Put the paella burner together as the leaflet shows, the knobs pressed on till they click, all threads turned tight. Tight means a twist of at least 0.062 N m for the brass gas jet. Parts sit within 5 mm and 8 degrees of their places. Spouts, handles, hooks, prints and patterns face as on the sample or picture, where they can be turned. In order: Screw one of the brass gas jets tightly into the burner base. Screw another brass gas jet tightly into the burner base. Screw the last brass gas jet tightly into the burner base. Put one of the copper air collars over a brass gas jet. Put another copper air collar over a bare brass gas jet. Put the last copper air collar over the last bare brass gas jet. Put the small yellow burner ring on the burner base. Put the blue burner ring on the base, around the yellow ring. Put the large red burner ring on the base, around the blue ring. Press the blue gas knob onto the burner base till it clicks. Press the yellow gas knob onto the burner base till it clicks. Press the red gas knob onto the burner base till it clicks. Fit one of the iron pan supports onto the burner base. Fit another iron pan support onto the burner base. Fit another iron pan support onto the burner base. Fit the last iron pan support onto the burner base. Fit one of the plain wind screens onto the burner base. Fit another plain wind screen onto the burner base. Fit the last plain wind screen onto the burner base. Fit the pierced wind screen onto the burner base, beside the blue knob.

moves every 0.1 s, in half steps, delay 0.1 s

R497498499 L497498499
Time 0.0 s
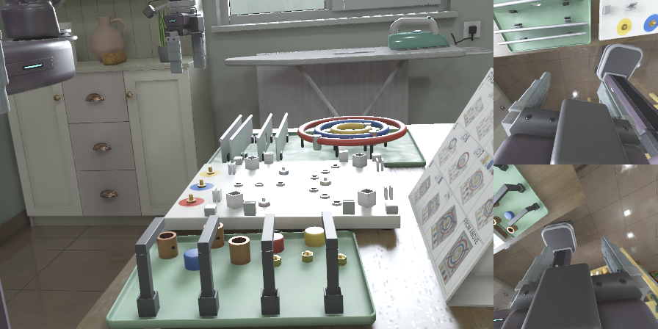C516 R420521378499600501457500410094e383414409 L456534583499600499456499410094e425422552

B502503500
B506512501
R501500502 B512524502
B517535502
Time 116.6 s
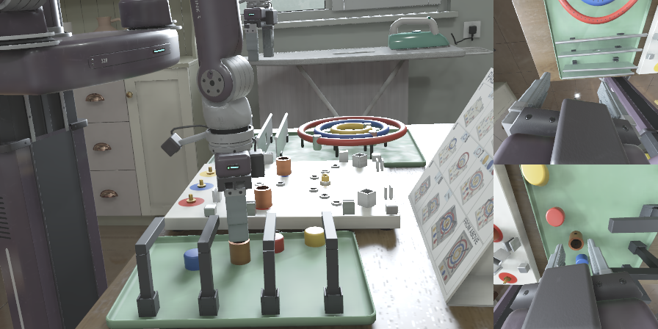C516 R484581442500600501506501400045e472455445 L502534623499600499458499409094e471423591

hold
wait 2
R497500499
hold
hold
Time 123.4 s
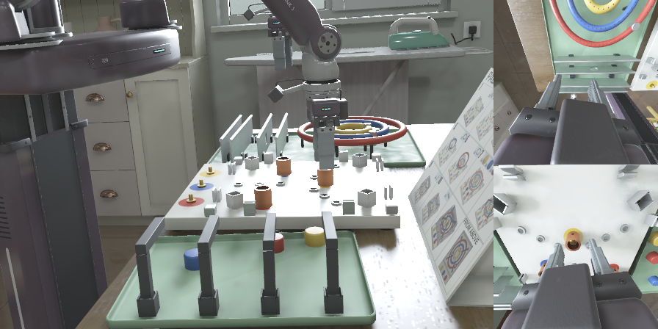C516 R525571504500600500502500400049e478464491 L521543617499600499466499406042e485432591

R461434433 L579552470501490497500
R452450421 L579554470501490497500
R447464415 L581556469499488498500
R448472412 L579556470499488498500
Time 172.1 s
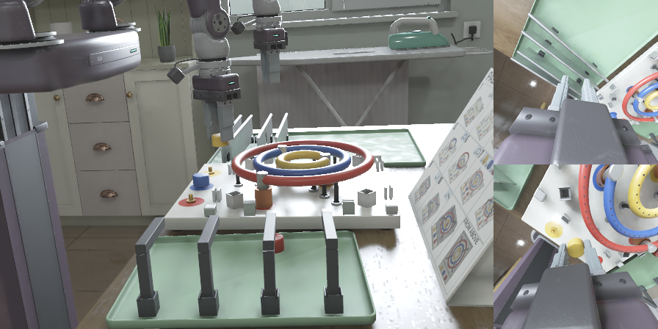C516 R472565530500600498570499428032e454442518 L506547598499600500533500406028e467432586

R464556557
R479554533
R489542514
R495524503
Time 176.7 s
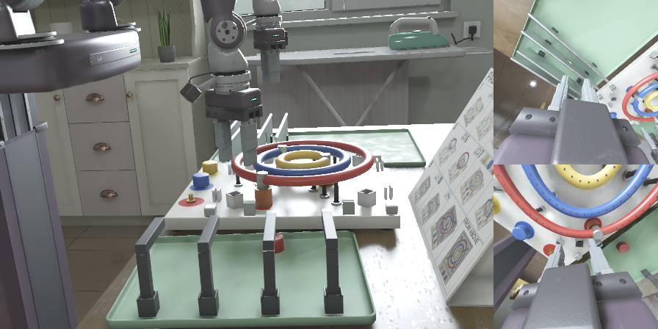C516 R486567483500600501577501437048e467442479 L506547598499600500533500406028e467432587

R532504396497496499500
R530512397497496499500
R528526402497494499500
R525544417
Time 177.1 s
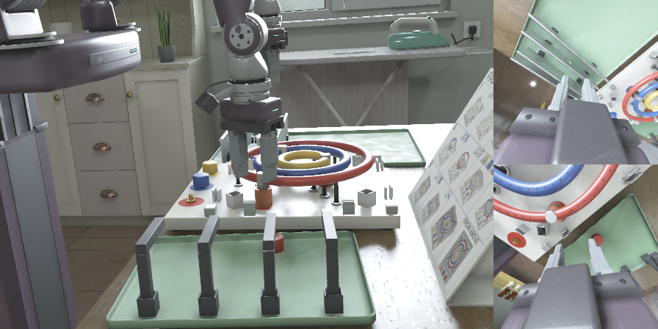C516 R493569461500600501580501440048e469447463 L506547598499600500533500406028e467432587

R518558439498496501500
R509554466
R502542486
R498522496
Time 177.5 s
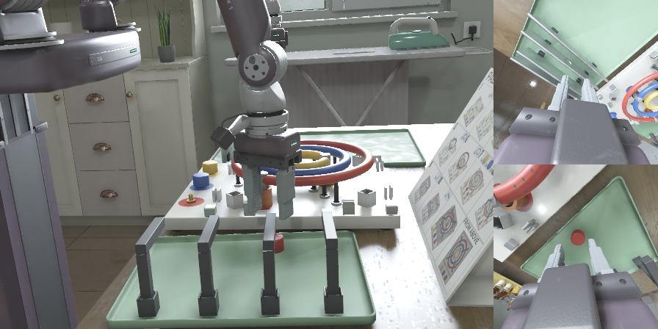C516 R497580450499600501581501442048e472459457 L506547598499600500533500406028e467432586

hold
hold
hold
R501510497
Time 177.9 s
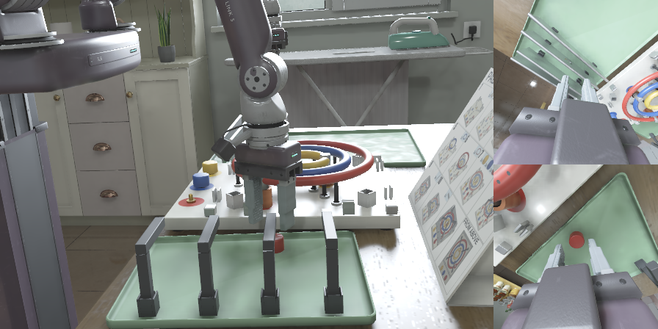C516 R497582450499600500581501442048e472459457 L506547598499600500533500406028e467432586

R501520497501500497500
R499526498
R499530498
R497528499500500500500
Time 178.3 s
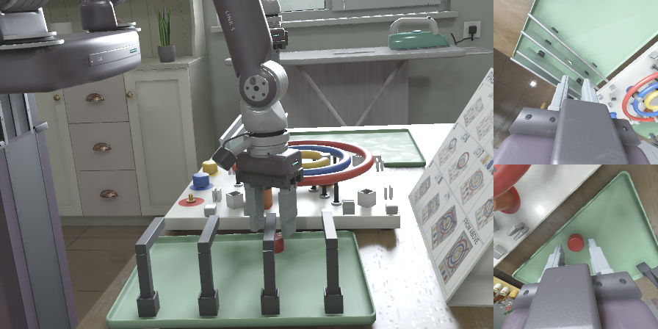C516 R497587450500600500581500442048e473465456 L506547598499600500533500406028e467432586

R498522501
R498512501
hold
hold
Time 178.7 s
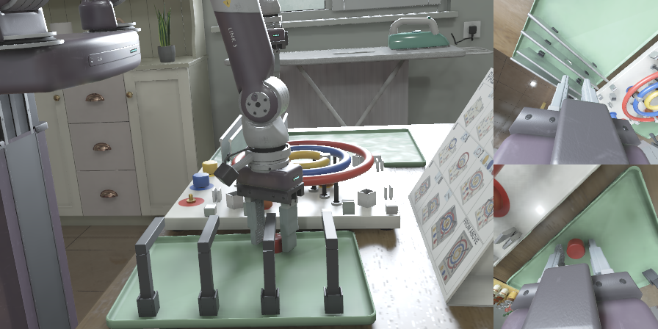C516 R497591450500600501581500442048e474468456 L506547598499600500533500406028e467432586

R497498499500500500460
R497498499500500500460
R500498500500500500463
hold
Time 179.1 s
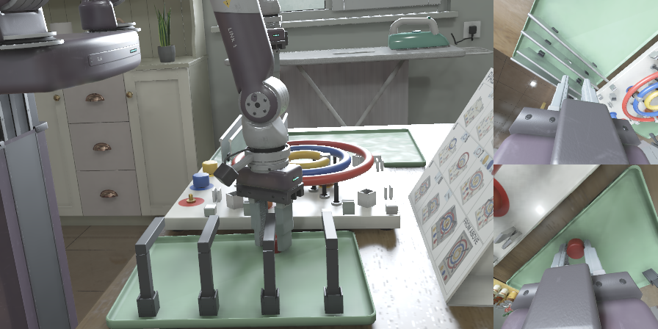C516 R497591450500600501581501442032e474468456 L506547598499600500533500406028e467432586

hold
R497500499
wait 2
R496484502
R495468503
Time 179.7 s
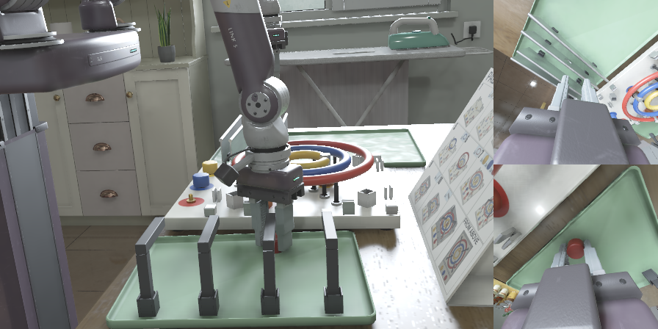C516 R497590450500600500581500442032e474467456 L506547598499600500533500406028e467432586

R487448514
R476438528
R462442544500500500500
R448454561
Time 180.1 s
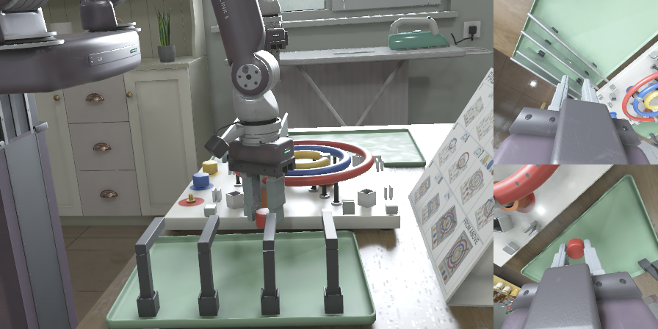C516 R492578456501600500581500442032e471454460 L506547598499600500533500406028e467432586

R440472572
R438486575
R435492579
R435496579
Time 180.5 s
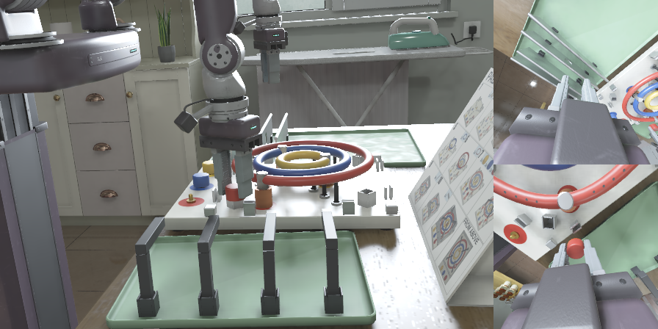C516 R479574472500600500581500442032e469447472 L506547598499600500533500406028e467432586

R437498578
R437500578
R440506572
R446514562
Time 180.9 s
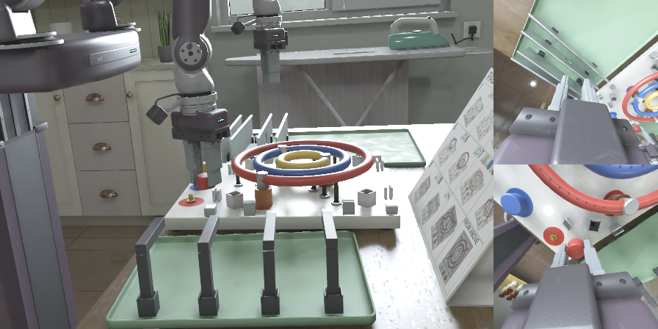C516 R466574488500600499581499442032e466447488 L506547598499600500533500406028e467432586

R463522542
R480522522503500501500
R490514507
R496504500
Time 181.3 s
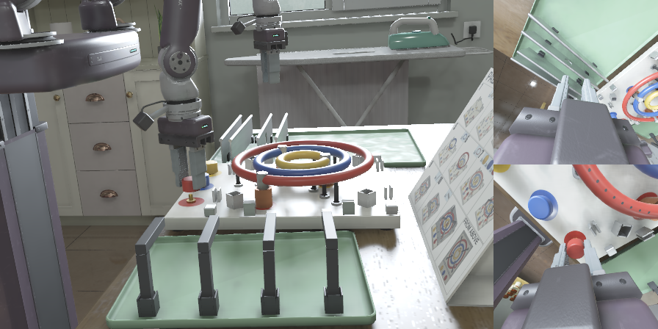C516 R461578494500600500581500442032e465451495 L506547598499600500533500406028e467432586

R497500499
hold
hold
R498506496
R495512496
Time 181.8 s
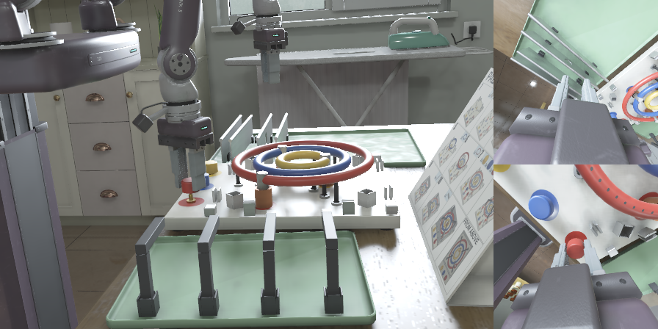C516 R461579494500600500581500442032e466452495 L506547598499600500533500406028e467432586

R496516497
R499520498
R499520498
R497518499
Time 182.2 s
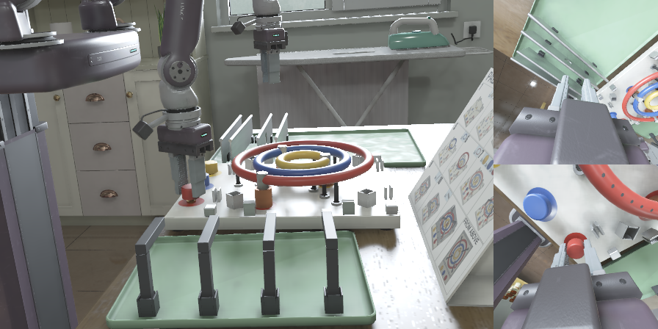C516 R460583493500600500581500442032e467456495 L506547598499600500533500406028e467432586

R500520500
R500528500
hold
hold
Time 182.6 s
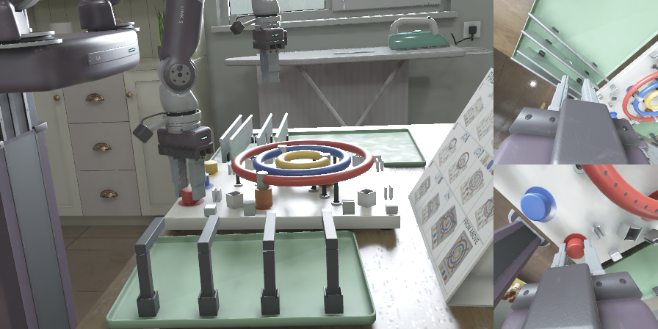C516 R460583493500600500581500442032e467456495 L505547598499600500533500406028e468432586

R500520500
R500512500
R500504500
R500496500
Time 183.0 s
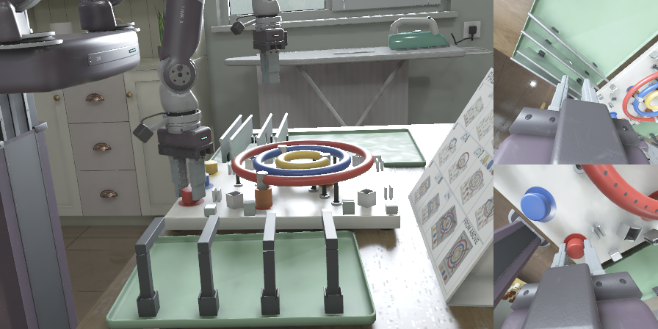C516 R460583493500600500581500442032e467456495 L506547598499600500533500406028e468432586

R500494500
hold
hold
R500494500500500500516
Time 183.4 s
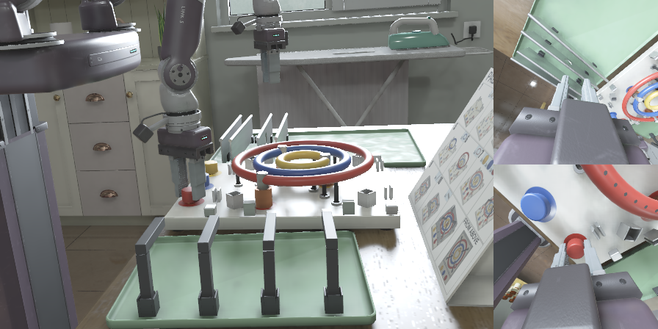C516 R460583493500600500581500442032e467456495 L506547598499600500533500406028e467432586

hold
hold
hold
R497494499
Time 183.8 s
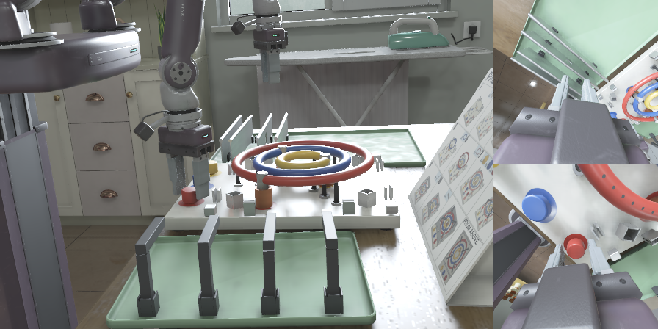C516 R461582493500600500581500442048e467455495 L506547598499600500533500406028e467432587

R497482499
R497464499
R496446497
R496436497
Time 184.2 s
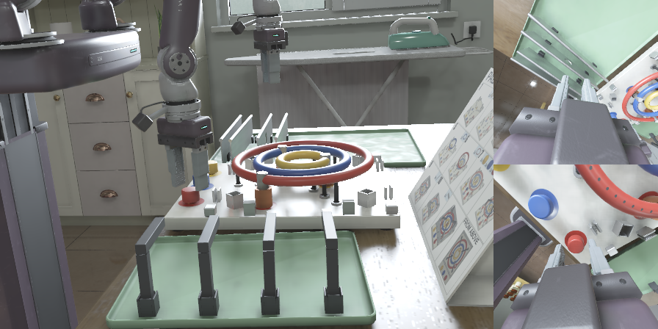C516 R460575493500600500581500442048e464448494 L506547598499600500533500406028e467432586

R497432499
R497440499
R499458498
R499476498
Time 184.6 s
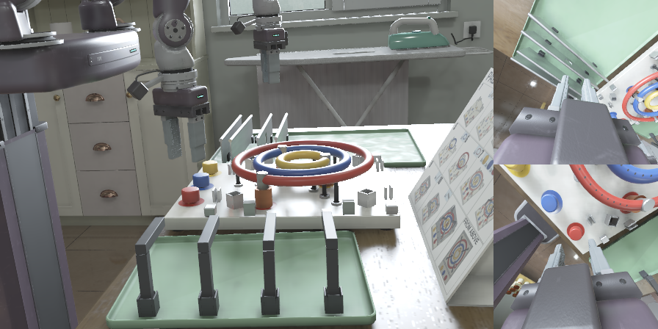C516 R460563493500600500581500442048e457435492 L506547598499600500533500406028e467432586

R497490499
hold
hold
B501500500
B509500503
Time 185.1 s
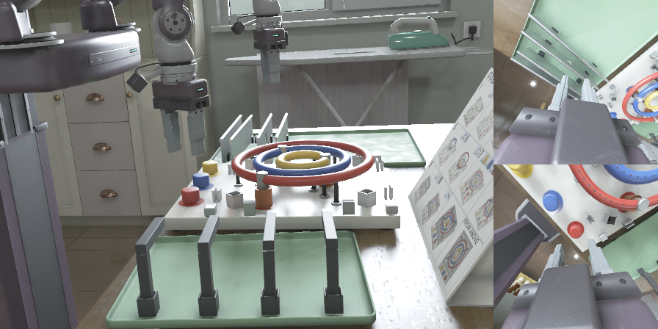C516 R460561494500600500581500442048e457434492 L506547598499600500533500406028e468432586

B523499507
B538499511
B545499513
B546499513
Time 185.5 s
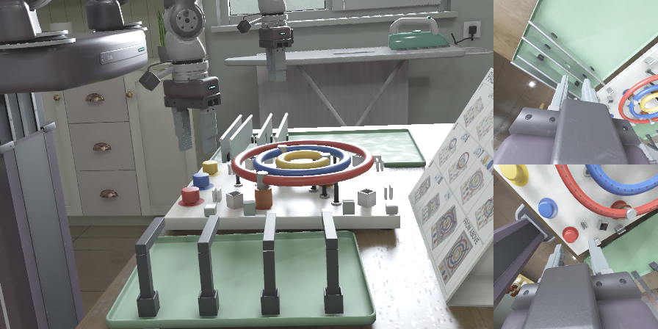C516 R472561493500600500583500444048e472434491 L515546599500600500535500407028e480432586

B538499510
B525499507
hold
hold
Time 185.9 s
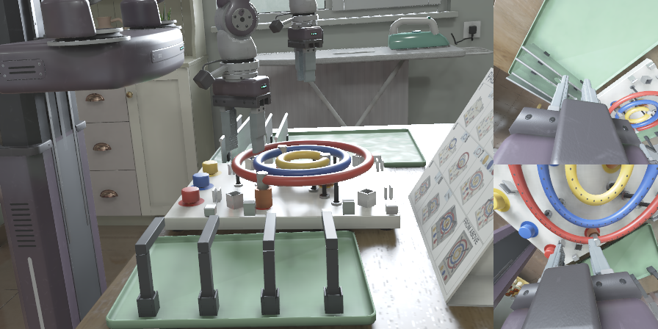C516 R489562492499600500584501446048e484434491 L529547599498600500538501408028e489432586

hold
hold
hold
hold
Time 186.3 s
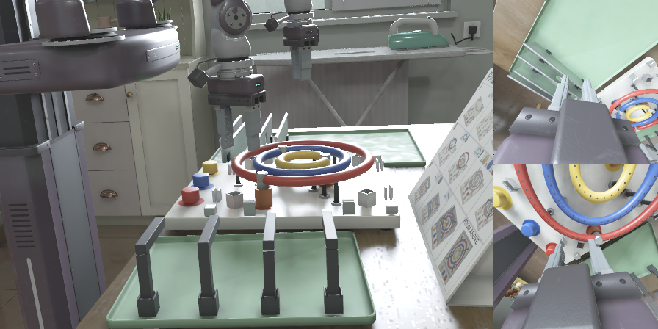C516 R487561493500600500584500446048e483434491 L527546600499600500538500407028e489432586

R499498498
hold
hold
hold
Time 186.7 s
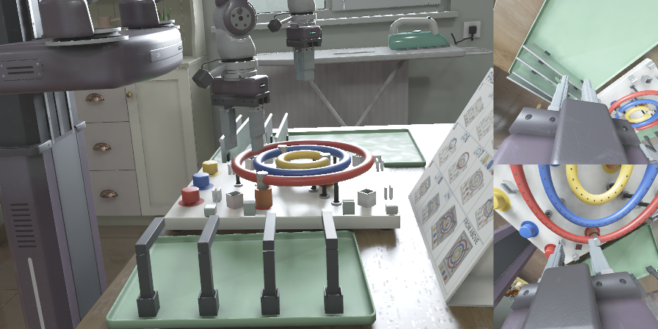C516 R487561493500600500584500446048e483434491 L527547599499600500538500407028e489432586

R500492487500498500500
R499484471500496500500
R494484449500492500500
R491488426499488498500
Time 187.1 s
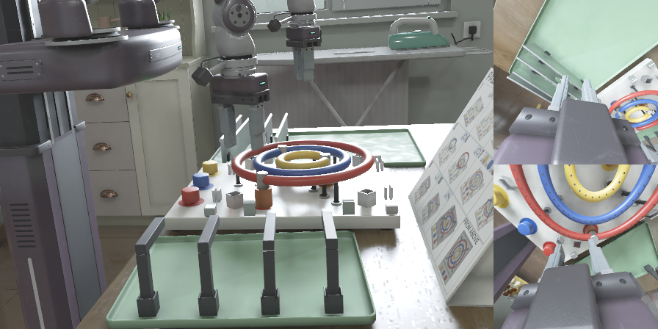C516 R487559489500600500585500448048e483432485 L527547600499600500538500407028e489432586

R486494408499486498500
R480498400500484500480
R475502400498482501500
R472504402497484499500
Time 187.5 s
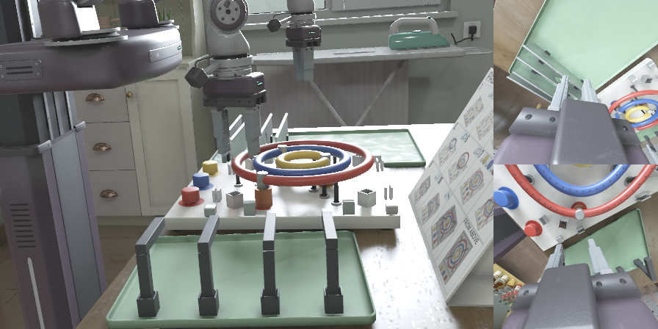C516 R484558469500600501591501458028e482431466 L527547599499600500538500407028e489432586

R467502402497484499500
R463502402497484499500
R457502405497484499500
R454504407496484502500
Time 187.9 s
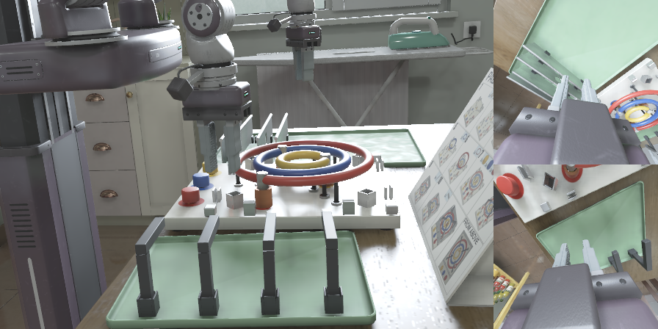C516 R477559448500600501595500469028e475432445 L527547599499600500538500407028e489432586

R452502408496484502500
R448502412498484501500
R444504414498484501500
R443506417498486501500
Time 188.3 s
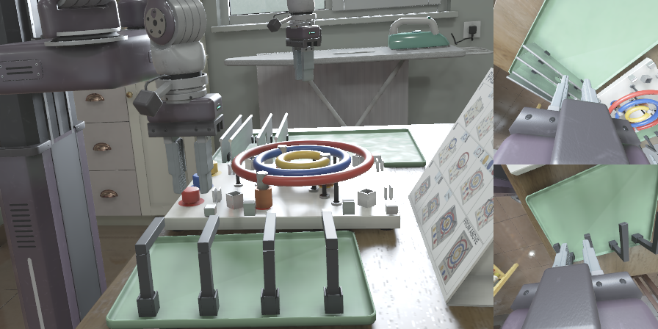C516 R467560429500600501598500481028e462433429 L527547599499600500538500407028e489432586

R445508425498488501500
R450510434498488501500e445516472 Le500498500
R464512451498492501500e459518485 Le500498500
R477512469498496501500
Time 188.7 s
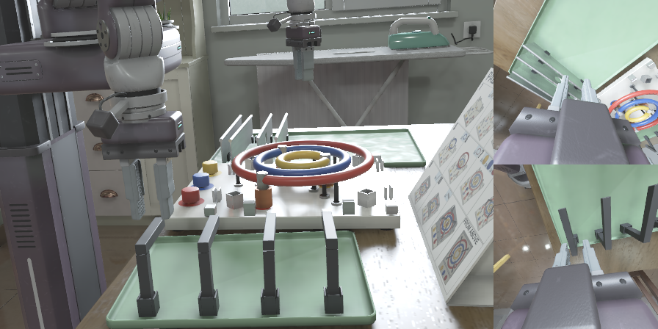C516 R456563413500600501600500490028e452437420 L527547599499600500538500407028e490432586

R488508486
hold
hold
hold
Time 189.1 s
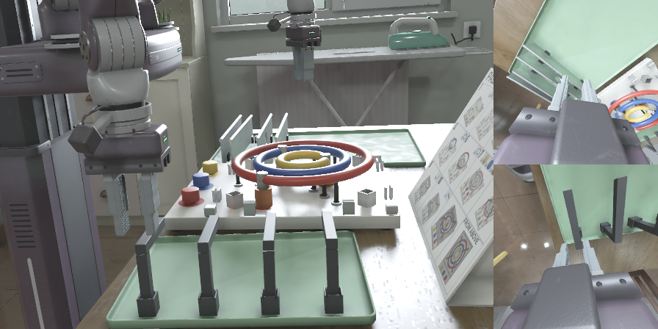C516 R454565411499600500600501491028e450438420 L527547599499600500538500407028e490432586

hold
hold
R503508501502498499500
R506518503
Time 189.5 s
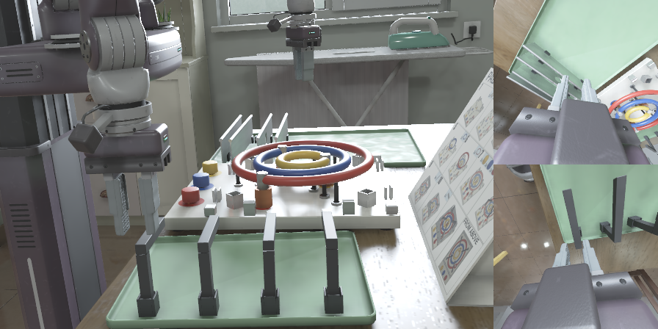C516 R454565411499600500600501492028e451439419 L527547599499600500538500407028e490432586

R505528502
R501532502
R499530503
R498522501
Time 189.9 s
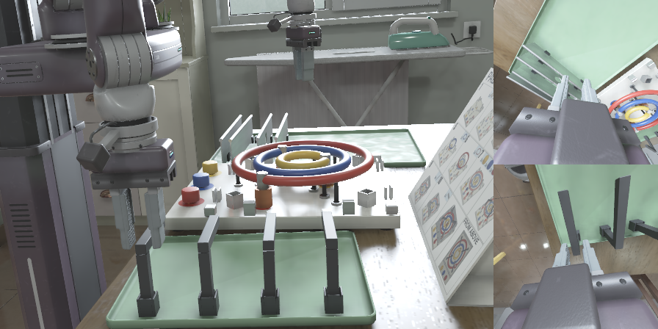C516 R455571411500600501600501492028e452445417 L527547599499600500538500407028e490432586

R498512501
hold
hold
hold
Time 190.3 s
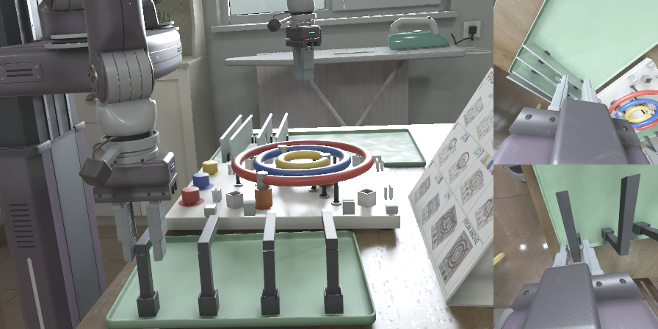C516 R455574411500600501600500492028e452447417 L527547599499600500538500407028e490432586

R498498501500498500472
hold
hold
hold
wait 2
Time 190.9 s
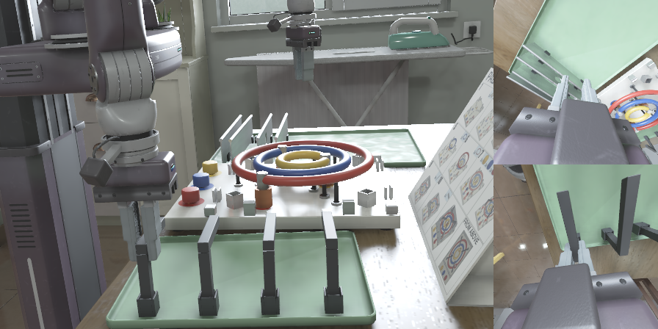C516 R455574411500600501600500493013e452447417 L527547599499600500538500407028e490432586

R497482499
R497462499
R500434500499502498500
R505416504499504498500
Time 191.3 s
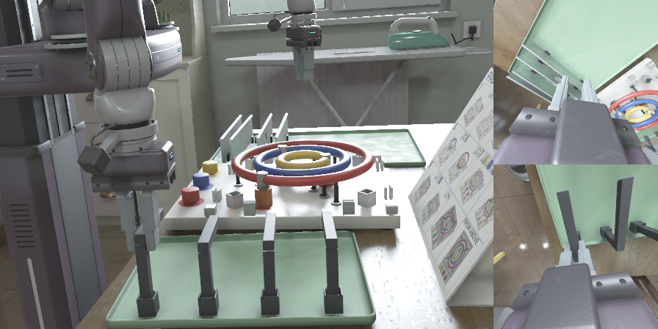C516 R455566411500600501600500492013e451440419 L527547599499600500538501407028e490432586

R512416519500508500500
R522426529500514500500
R530438541500522500500
R546450562502534499500
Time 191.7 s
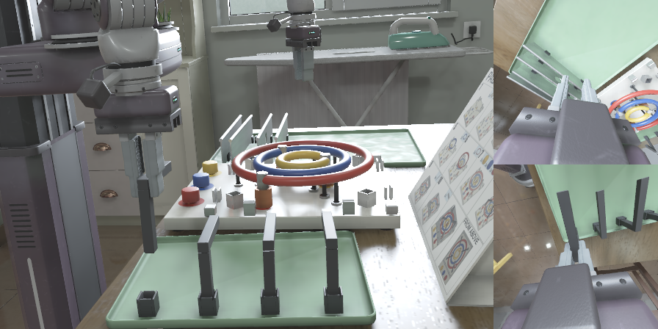C516 R460550417500600500598500481013e452425431 L527547599499600500538500407028e490432586

R556464577501544497500
R559476589501548497500
R558486594502550499500
R556492595504552498500
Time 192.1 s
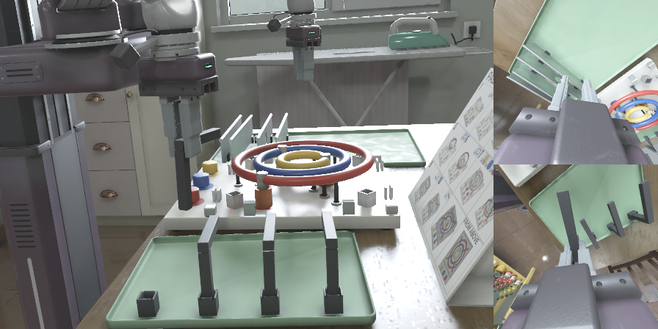C516 R472545435500600499586500449013e459420446 L527547599499600500538500407028e490432586

R552494597504552498500
R548494597504552498500
R545494600502554499500
R543492604502554499500
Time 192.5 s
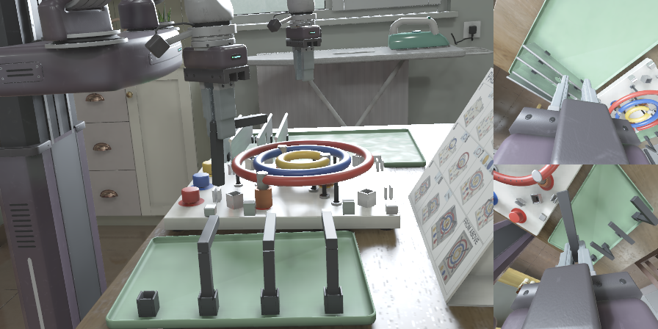C516 R483544455500600499559499419013e468419461 L527547599499600500538500407028e490432586

R538492604504554498500
R532494605504556498500
R528494607504556498500
R524492607504556498500
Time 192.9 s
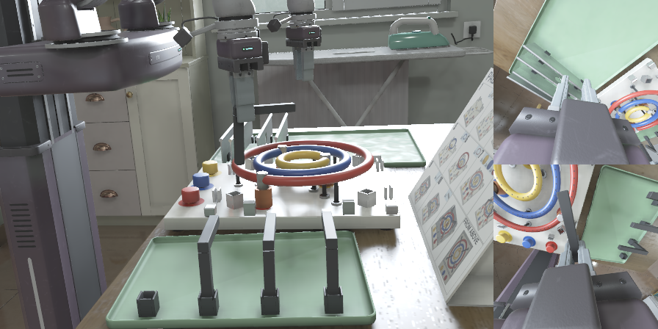C516 R490544478500600499521499402013e471419477 L527547599499600500538500407028e490432586

R520492609504556500500
R516492609504556500500
R511494609502556499500
R507494609502558499500
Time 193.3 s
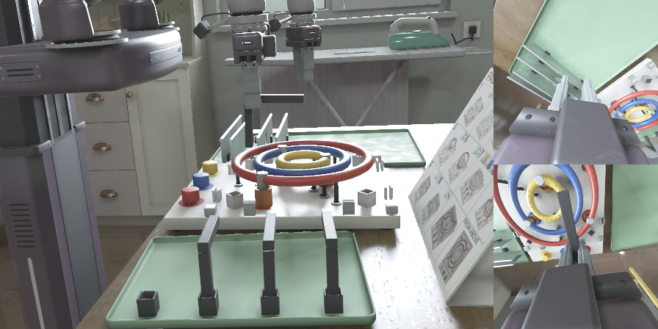C516 R494542501500600499479499402013e470420491 L527547599499600500538500407028e490432586

R501494610504558498500
R496494610504556498500
R493502607502554499500
R489516600501552497500
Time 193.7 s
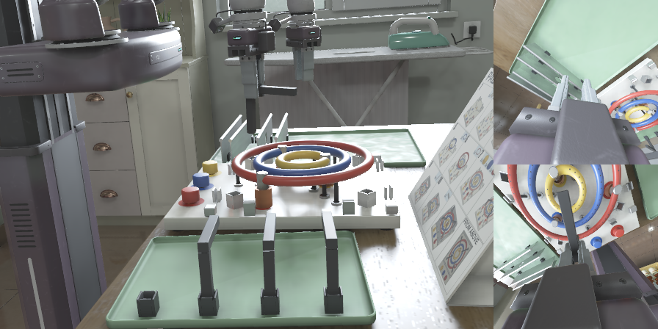C516 R494543524500600498441499420013e468423505 L527547600499600500538500407028e490432586

R491534586498546496500
R490556564497534495500
R492564540496522493500
R495554521
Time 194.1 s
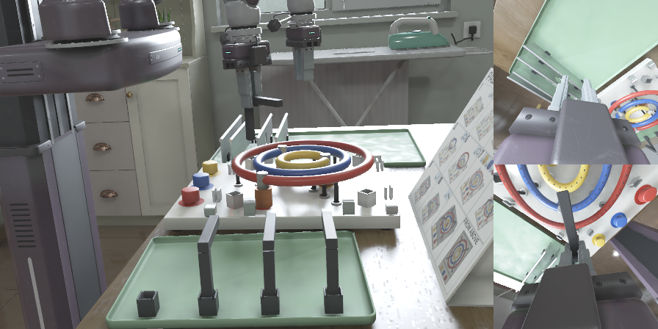C516 R492554539503600495421499438013e469434518 L527547600499600500538500407028e490432586

R497534506499504498500
R496514500
R497502499
Re511492508
